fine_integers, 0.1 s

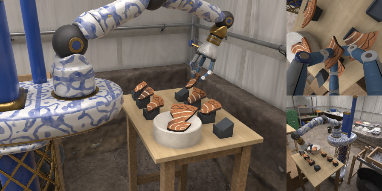R 560 85 162, -45 0 -89, 89 6 -45, 16, tips 0 -9 145, 16 11 146, -17 9 146. Base. Camera 23 -925 529, 27 89 -37, 96 -29 -1
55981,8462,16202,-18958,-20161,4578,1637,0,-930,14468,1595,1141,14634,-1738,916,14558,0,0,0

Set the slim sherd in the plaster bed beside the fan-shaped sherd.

54241,2521,16138,-18449,-19538,5618,141,0,-436,14225,1532,897,14589,-1680,659,14485,10,11,2
